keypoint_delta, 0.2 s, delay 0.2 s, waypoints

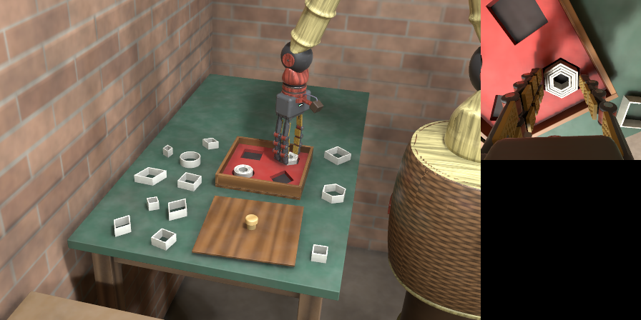R 155 754 1374, 0 100 0, 69 0 72, 54. Base. Camera 1601, 1 50 87, 100 -2 0

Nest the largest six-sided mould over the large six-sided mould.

R529470460491500490513500510 B500500500
